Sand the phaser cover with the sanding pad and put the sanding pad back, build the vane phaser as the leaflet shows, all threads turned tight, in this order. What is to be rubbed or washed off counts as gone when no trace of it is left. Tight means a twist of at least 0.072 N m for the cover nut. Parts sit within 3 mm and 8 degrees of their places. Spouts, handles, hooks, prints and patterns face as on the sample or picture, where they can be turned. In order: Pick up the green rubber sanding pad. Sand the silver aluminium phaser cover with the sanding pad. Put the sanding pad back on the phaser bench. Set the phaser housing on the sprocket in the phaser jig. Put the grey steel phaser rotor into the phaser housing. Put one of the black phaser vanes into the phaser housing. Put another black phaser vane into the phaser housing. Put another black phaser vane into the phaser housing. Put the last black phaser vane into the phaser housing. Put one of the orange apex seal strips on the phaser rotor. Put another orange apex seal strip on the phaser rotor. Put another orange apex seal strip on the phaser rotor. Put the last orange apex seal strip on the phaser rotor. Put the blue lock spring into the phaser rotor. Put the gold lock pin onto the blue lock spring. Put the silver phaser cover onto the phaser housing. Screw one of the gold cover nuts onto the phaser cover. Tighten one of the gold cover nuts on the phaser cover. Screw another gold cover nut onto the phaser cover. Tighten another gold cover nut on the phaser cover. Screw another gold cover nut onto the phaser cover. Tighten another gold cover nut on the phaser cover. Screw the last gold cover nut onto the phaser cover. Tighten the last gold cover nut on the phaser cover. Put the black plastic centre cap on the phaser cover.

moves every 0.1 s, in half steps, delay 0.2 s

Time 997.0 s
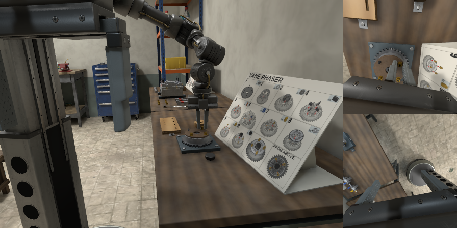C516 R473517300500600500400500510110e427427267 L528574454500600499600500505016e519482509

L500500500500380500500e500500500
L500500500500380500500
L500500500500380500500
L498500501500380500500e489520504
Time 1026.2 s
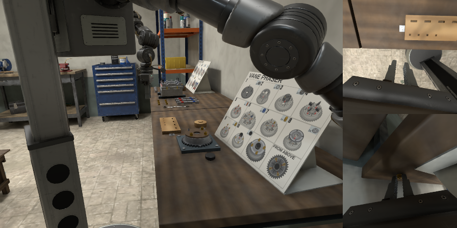C516 R625586379532569565411500545012e549498349 L467558530500600500490500401020e444456577

hold
hold
hold
R500500500500500500505
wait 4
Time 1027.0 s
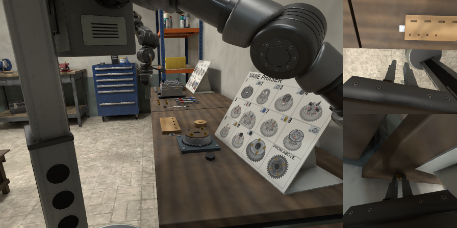C516 R625586379532569565411500545012e550498349 L467558530500600500490500401020e444456577

R498498501
R500496500500500500497
hold
hold
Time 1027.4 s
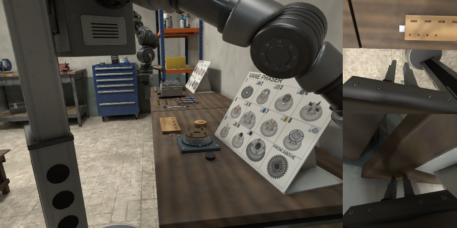C516 R625586379532569565411499545017e550497349 L467558530500600500490500401020e444456577

hold
R498500501500500500497
hold
R500500500499500498497
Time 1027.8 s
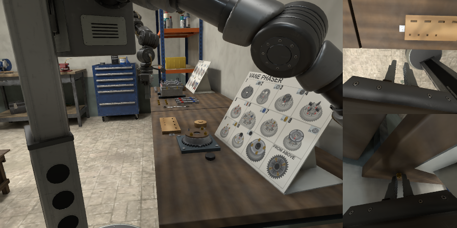C516 R625586379532569565411499545011e550497348 L467558530500600500490500401020e444456577

hold
R500500500500500500500
hold
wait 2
R499492496
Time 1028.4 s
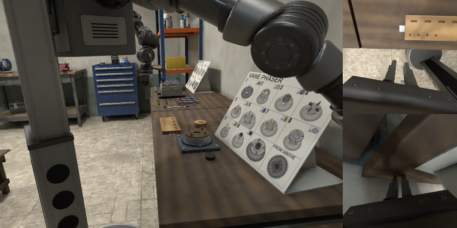C516 R625586379532569564411500545009e550497348 L467558530500600500490500401020e444456577

R495482491
R486468477
R475458464
R462450450
R448450440
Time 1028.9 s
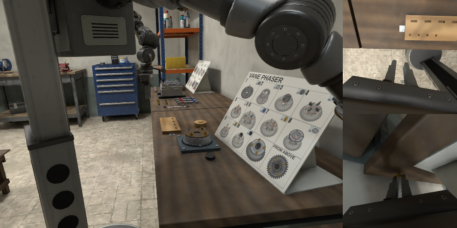C516 R624583377532569564411500545009e550492344 L467558530500600500490500400020e444456577

R435454433500498500500
R427460434500496500500
R419468437
R413474443501494502500
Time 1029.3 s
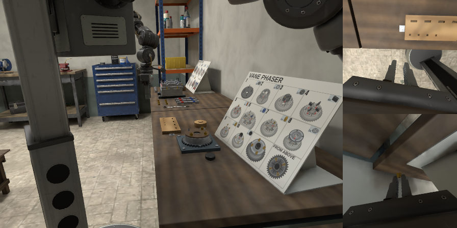C516 R614573366532569564411500545009e546477329 L467558530500600500490500401020e444456577

R406480454501492502500
R402484466500490500500
R395490479500490500500
R393492490502490499500
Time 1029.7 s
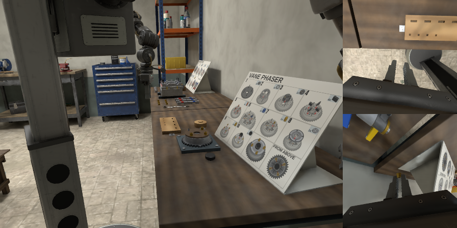C516 R597567354530570565409500542009e536466316 L467558530500600500490500401020e444456577

R392496505503488501500
R392500518501488502500
R398504535500488500500
R403506544500488500500
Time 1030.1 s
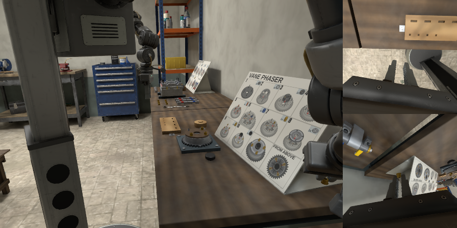C516 R575566351526569567406500535009e527459309 L467558530500600500490500400020e444456577

R407508555501488502500
R411508562501490502500
R416510569500490500500
R419512572500490500500
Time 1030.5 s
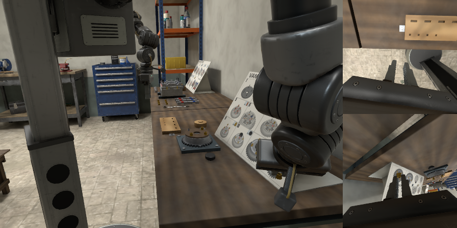C516 R555567360520569569404500528009e524456307 L467558530500600500490500400020e444456577

R424512575500490500500
R425514578501490502500
R429516582501490502500
R430518581500490500500
